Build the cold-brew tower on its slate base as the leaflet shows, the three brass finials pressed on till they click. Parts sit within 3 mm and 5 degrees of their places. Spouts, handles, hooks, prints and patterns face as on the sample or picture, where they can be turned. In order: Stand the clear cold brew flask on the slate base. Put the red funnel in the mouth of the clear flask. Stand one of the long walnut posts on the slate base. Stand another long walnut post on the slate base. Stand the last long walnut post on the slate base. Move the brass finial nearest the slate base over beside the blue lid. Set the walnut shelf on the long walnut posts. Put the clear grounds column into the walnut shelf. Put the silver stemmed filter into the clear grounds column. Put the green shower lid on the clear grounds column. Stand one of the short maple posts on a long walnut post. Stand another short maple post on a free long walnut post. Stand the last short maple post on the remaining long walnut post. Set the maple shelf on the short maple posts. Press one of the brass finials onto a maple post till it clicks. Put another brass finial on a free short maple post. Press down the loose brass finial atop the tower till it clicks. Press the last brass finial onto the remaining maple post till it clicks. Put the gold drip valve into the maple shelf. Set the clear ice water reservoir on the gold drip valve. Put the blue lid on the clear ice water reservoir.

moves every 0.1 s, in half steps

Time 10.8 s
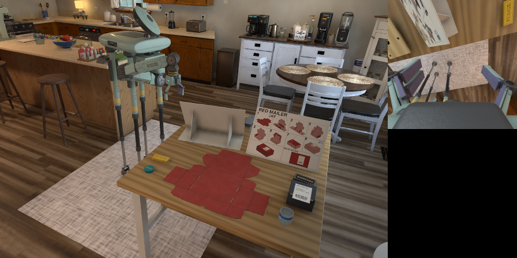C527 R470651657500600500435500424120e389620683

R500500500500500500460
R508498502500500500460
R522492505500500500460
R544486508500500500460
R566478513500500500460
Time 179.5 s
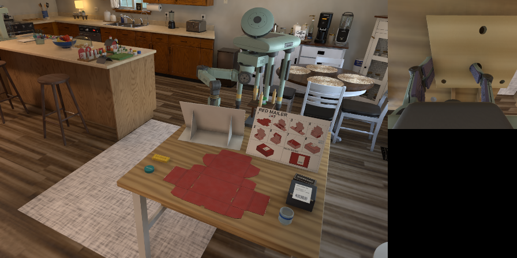C527 R541710717500600500408500539077e519651805

R513420498
R524406497
R537404495
R549406493500502500500
R559410491
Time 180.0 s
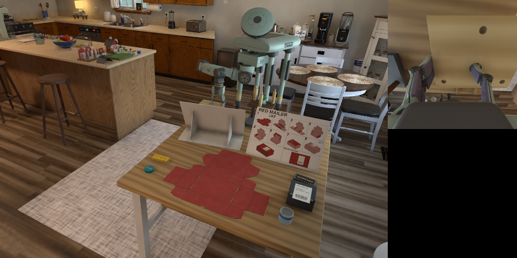C527 R549686716500600500408500540077e520637801

R569418490
R576426489
R580434486
R585440487500502500500
R589442487
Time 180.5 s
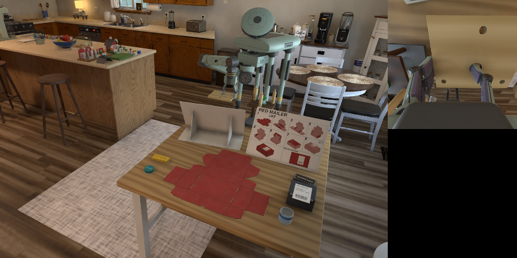C527 R570666713500600500409500541077e523623788

R591448488
R592450486501502498500
R593450484e527470421
R593448484e530478414
R590450485e534482412
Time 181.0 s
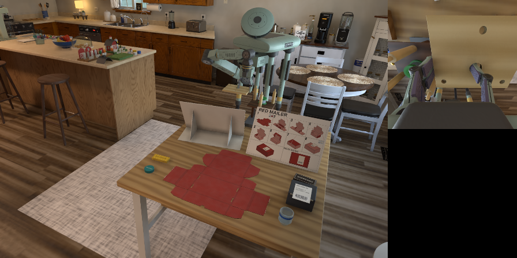C527 R595651709500600500409500542077e531611768

R591450488500502500500e542478414
R593450487e548482410
R593450487e558478418
R594452485e563482416
R596464486e568494412
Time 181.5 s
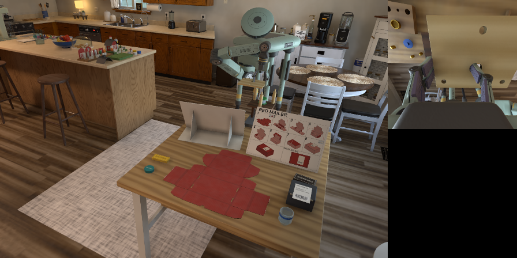C527 R621638705500600500410500543077e545606744

R594484485e569500419
R575516488e550502445
R554538493498502499500e531520455
R530548496e511540458
R511544497e498536474
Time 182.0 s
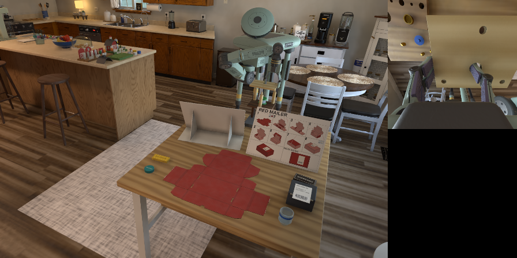C527 R639642702500600500410500544077e557610727

R501530498
R499514502
hold
hold
hold
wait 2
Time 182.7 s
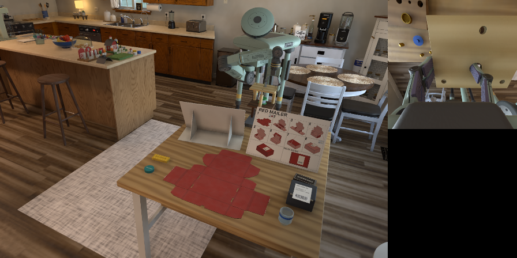C527 R639647702500600500410500544077e556612726

R501502498
R501506498
R500508500
R500510500
R500510500
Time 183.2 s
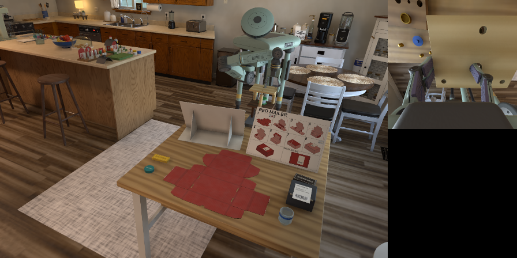C527 R639649702500600500410500544077e556613726

R500510500
R500510500
R500510500
R499510502
R499510502
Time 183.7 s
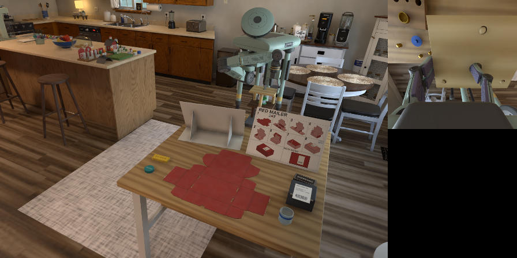C527 R639652702500600500410500544077e555614726

R500510500
R500510500
R500510500
R500508500
R500498500
hold
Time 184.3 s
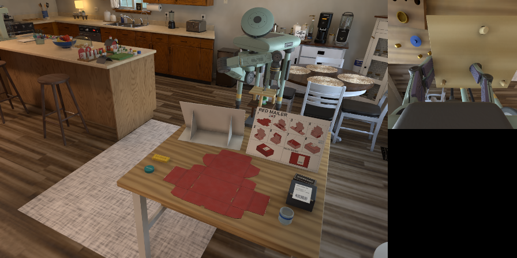C527 R639653702500600500410500544077e555615725

hold
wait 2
R500500500
R500500500500500500510
R500500500500500500507
hold
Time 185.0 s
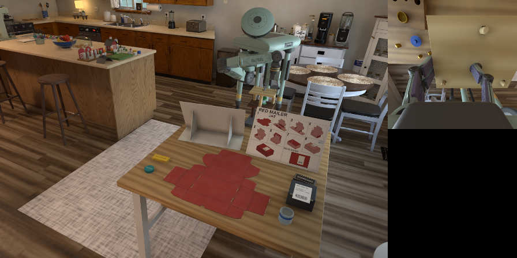C527 R639654702500600500410500544081e555615725

hold
hold
hold
R500484500
R497466501500500500460
R483450507
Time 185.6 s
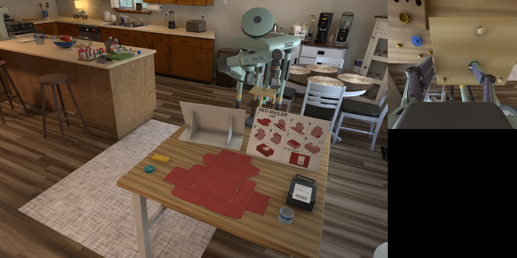C527 R639650702500600500410500544084e555614726

R461446513
R431458522
R408478532
R398496534502502501500e426528565
R393504533e424516591
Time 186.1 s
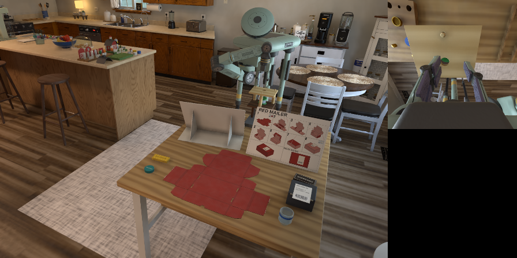C527 R620641709501600499410501544046e542616739

R395506534e431502611
R396506537e439502617
R402506534e453502613
R410506529501502503500e465498611
R433504523e482494588
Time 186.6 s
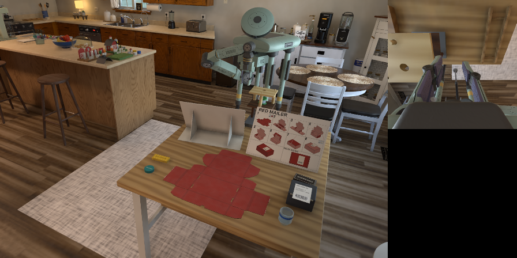C527 R593643718500600500411501545044e527617769

R457502516e489500553
R478502506e495502522
hold
R500500500500500500500
hold
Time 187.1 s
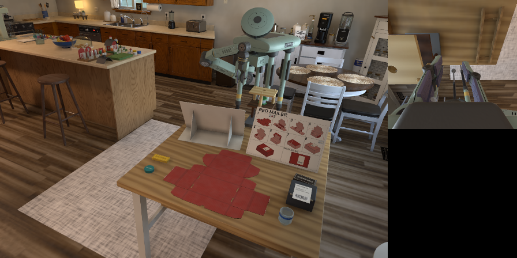C527 R587643720500600500411500545044e526618776

hold
B499502500
B497505500
B495508500
R503500499 B492511500
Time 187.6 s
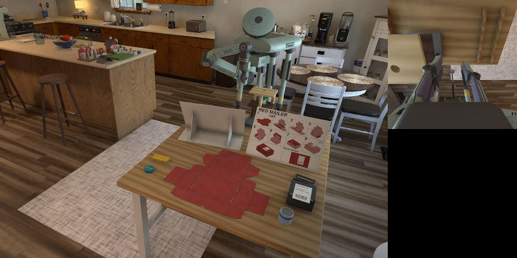C527 R590643719500600500411500545044e528618776

B490514500
B488517500
B486521501
B485523501
B483526500
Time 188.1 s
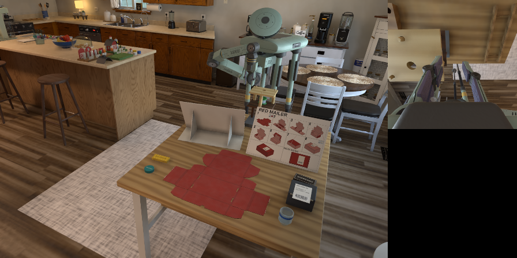C527 R603643716500600500411500545044e540618772

B481529500
B479531500
B477534501
B476536501
B474538500
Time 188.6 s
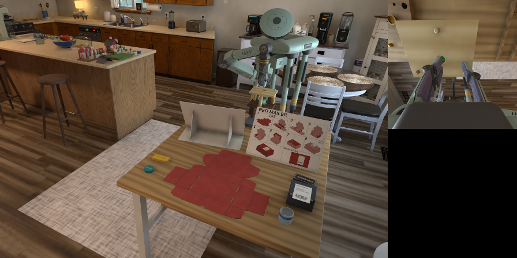C527 R624643710500600500411500545044e560618767

B473539500
B473540501
B472542501
B471544501
B470544500
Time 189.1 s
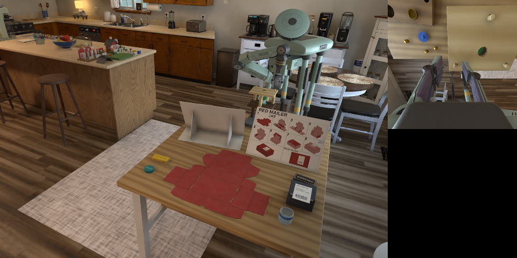C527 R651643703500600500411500545044e587618760

B470544500
B470544501
B470545501
B470545501
B471544500
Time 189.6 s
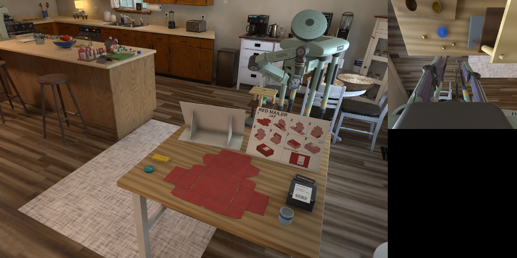C527 R680643696500600500410500545044e615618752

B470544500
B471542501
B472541501
B473541500
B474539500
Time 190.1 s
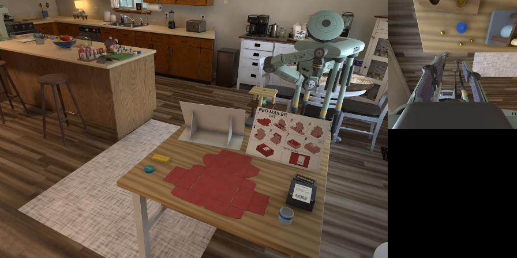C527 R707643689500600500410500544044e642618745

B474538501
B476535501
B478533500
B480531500
B481529501
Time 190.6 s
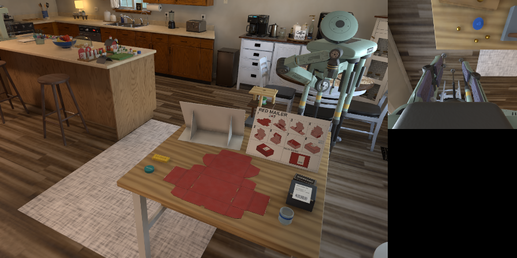C527 R728643684500600500410500544044e665618740

B482526501
B484523500
B487520500
B489517500
B491514500
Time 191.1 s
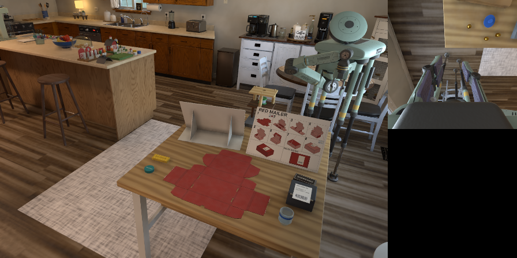C527 R742643680500600500410500544044e679618736

B492510500
B495507500
B497504500
hold
hold
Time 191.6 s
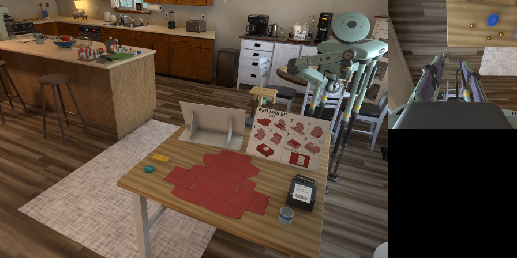C527 R745643680500600500410500544044e683618735

hold
hold
hold
R489510503
R473522508e492508536
R454536514e491506568
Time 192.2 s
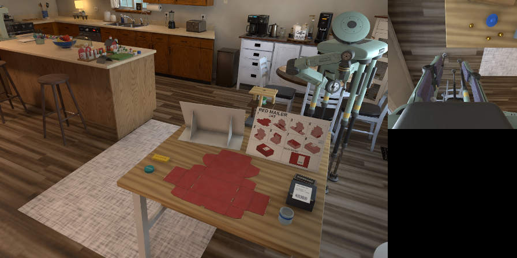C527 R742645680500600500410500544044e682619738

R439548520e491510588
R427558522e490526590
R419564524e494528595
R419566524e505518596
R420564525e510518587
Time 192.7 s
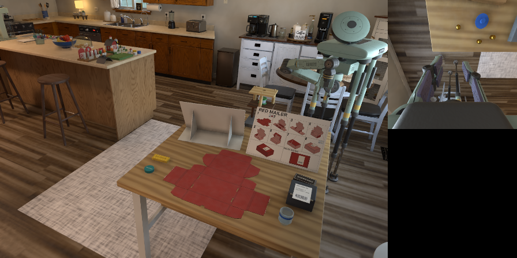C527 R723661686501600500410501544044e681624763

R420564525e508532575
R419566524e514520571
R421570524e513522559
R427572522e506540548
R435582519e502552538
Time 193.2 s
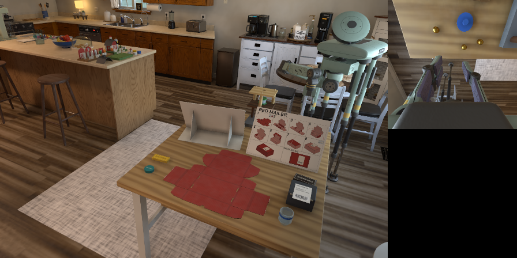C527 R702680693501600500410501544044e684633781

R443588517
R457590513
R471584507
R486568501
R495550502
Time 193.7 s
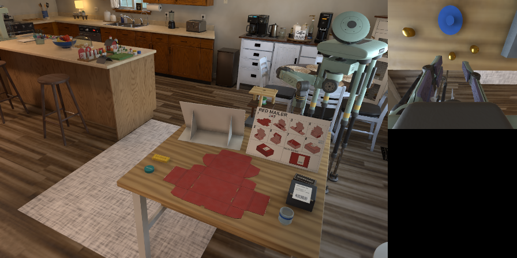C527 R691703696501600500410501544044e684646786

R499528502
R500512500
hold
hold
hold
R502508496
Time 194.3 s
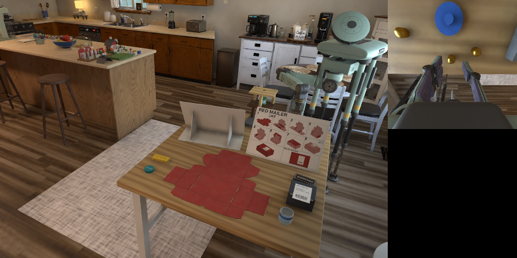C527 R691707696500600500410500544044e684648787

R503518495
R502530496
R501536498
R503530499
R502522501
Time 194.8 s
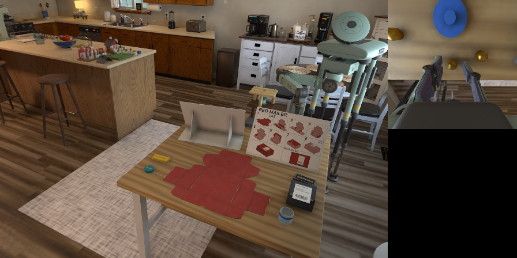C527 R692714696500600500410500544044e683651786

R500512500
hold
hold
R500500500500502500468
hold
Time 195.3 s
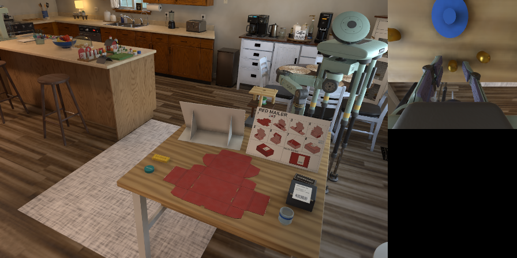C527 R692716696500600500411500545043e683652786

hold
hold
hold
hold
hold
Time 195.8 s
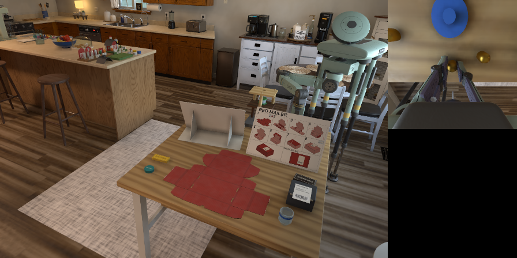C527 R692716696500600500411500545020e683652786

hold
hold
hold
R500484500500500500490
R498464499
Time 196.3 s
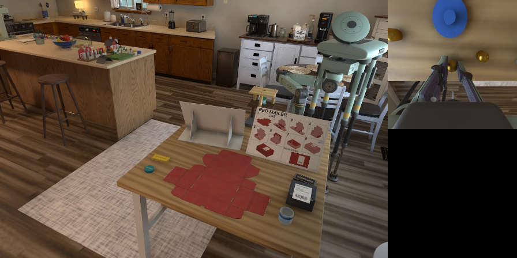C527 R692713696500600500411500545020e683651786

R493442501500504500500
R488422501500510500500
R480408498500514500500
R470400497500516500500
R462402498501520498500
